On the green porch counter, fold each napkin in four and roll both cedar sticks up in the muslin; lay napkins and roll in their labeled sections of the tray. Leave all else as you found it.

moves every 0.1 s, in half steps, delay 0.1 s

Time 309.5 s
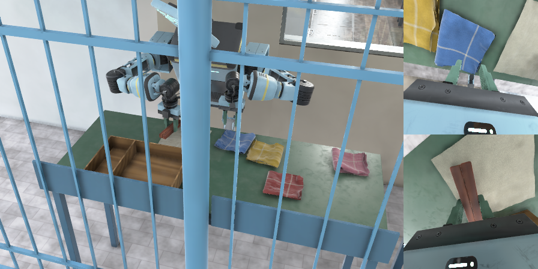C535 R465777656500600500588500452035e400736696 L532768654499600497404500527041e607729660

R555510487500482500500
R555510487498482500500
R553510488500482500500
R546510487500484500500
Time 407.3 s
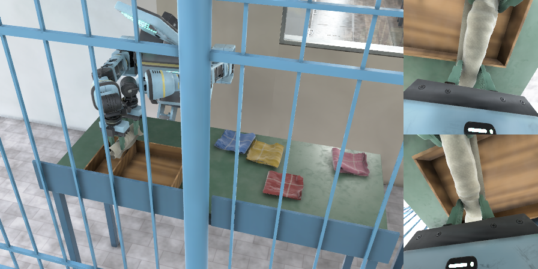C535 R413763602501600504594500466035e388722672 L422763628497599490406500534036e496712658

B503492503
B503492503
B503491503
B503490504
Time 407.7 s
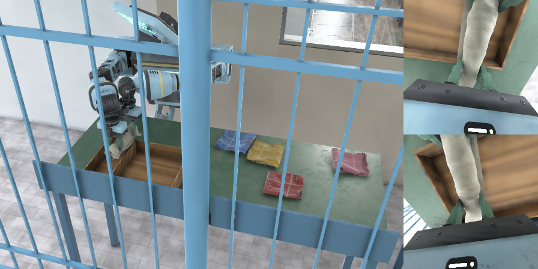C535 R410763601501600504594500467035e386722671 L420763627497599490406500534036e494712658

B503490504
B503491504
B503491504
B503491504
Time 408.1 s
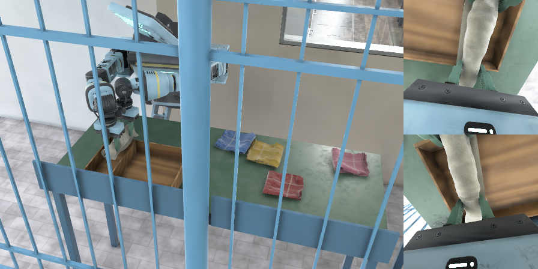C535 R408763600502600504595500468035e383722669 L417763626497599490405500533036e491712658

B503491503
B503493503
B502494503
B502495502
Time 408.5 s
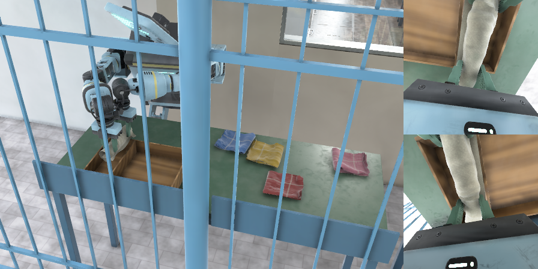C535 R406763598502600504595500469035e380722668 L414763625497599490405500532036e488712657

B501496501
hold
hold
B501499501
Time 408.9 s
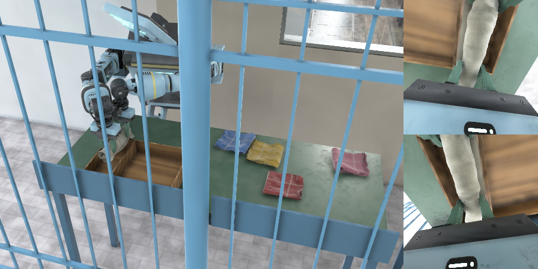C535 R405763598502600504595500469035e378722667 L413763624497599490405500531036e487712657

B501498501
B501496502
B502494502
B502493502
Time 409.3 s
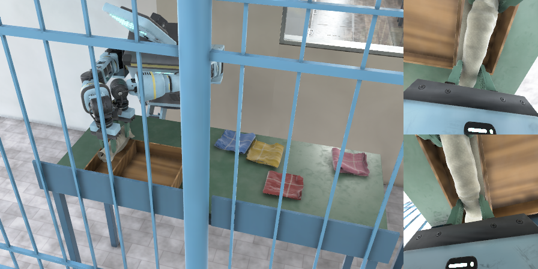C535 R405763597501600504595500469035e378722667 L413763624497599490405500531036e486712657

B502493503
B503492504
B504491504
B503490503
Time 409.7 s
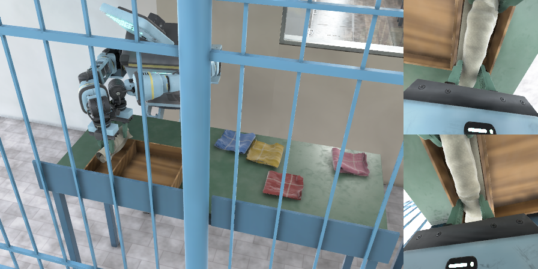C535 R403763596501600504595500470035e375722665 L411763623497599490405500530036e484712657

B503490503
B503490504
B503491504
B503491504
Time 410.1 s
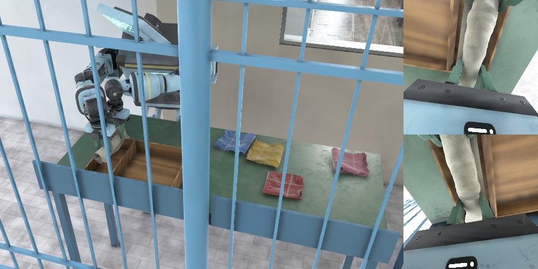C535 R400763595501600504596500471035e372722664 L408763622497599490404500529036e480712656

B503492503
B503493503
B502494502
B501495502
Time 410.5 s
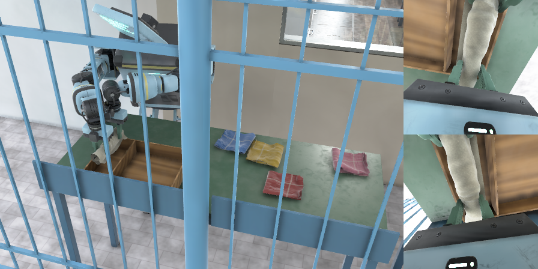C535 R398763593501600504596500472035e369722662 L405763620497599490404500528036e478712655

hold
B501499501
hold
hold
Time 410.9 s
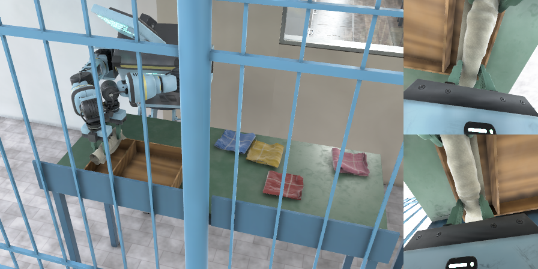C535 R397763593501600504596500473035e368722662 L405763620497599490404500528036e477712655

hold
hold
hold
hold
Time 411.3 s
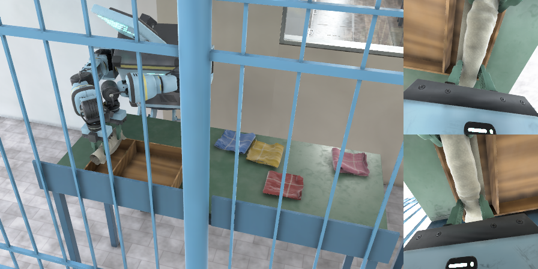C535 R397763593501600504596500473035e368722661 L405763620497599490404500528036e477712655

hold
hold
hold
hold
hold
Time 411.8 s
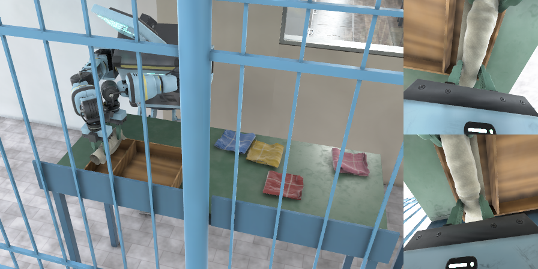C535 R397763593501600504596500473035e368722661 L405763620497599490404500528036e477712655

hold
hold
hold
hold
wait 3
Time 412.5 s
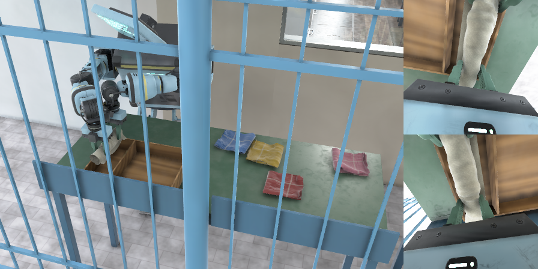C535 R397763593501600504596500473035e368722661 L405763620497599490404500528036e477712655

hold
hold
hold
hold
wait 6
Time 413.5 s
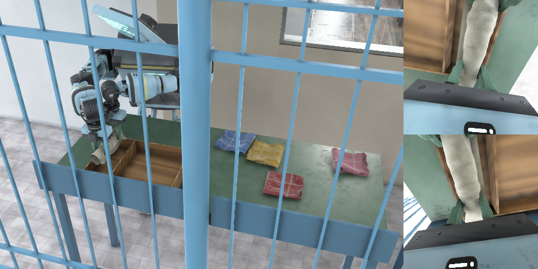C535 R397763593501600504596500473035e368722661 L405763620497599490404500528036e477712655

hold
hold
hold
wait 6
R506516499 L505514495
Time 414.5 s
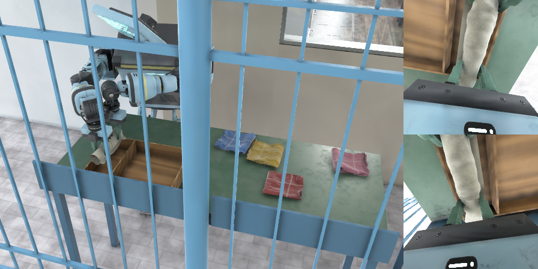C535 R397763593501600504596500473035e368722661 L405763620497599490404500528036e477712655

R512532496 L509530493
R514546496500498502500 L511544492500498502500
R512550496 L509548494
R508552499502498500500 L508552497498498500500
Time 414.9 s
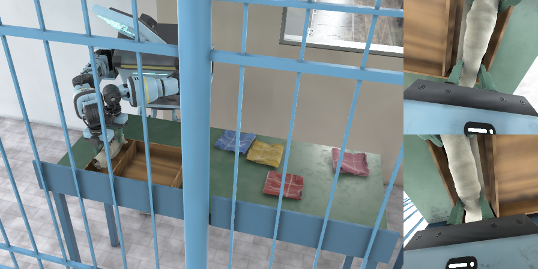C535 R399768592501600504596500473035e370725661 L406768619497600491404500527036e479715654

R506552501 L506550497
R502548502 L504548497
R502542502 L502540500e504514497
R500526502 L500524500
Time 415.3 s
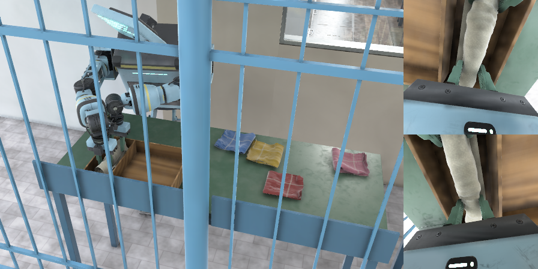C535 R400779591501600504596500473035e371731661 L408779618497599490404500527036e480721653

hold
L500500500
hold
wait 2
R500504502 L500502500
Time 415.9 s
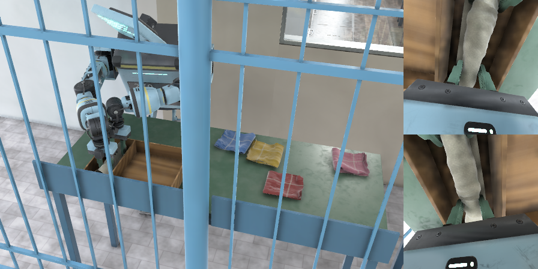C535 R400782591501600504596500474035e371732661 L408782618497599490404500527036e480722653

R500506502 L500506500
R500508502 L502508498
R500508502 L502508498
R500510502 L502508498
